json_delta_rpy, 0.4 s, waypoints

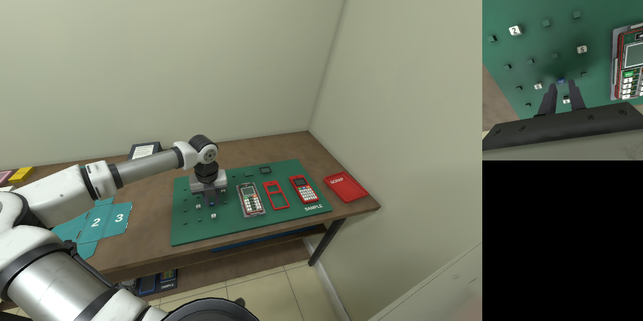R 642 -94 48, -1 0 -100, -18 -98 0, 23. Base. Camera 247 -33 568, 69 -30 -66, -40 -92 0

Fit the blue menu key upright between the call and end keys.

{"arm": {"position": {"x": 1.2, "y": 1.8, "z": -7.0}, "rotation": {"roll": 0.2, "pitch": -0.2, "yaw": 0.0}}, "base": {"forward": 0.0, "left": 0.1, "turn_left": 0.0}}
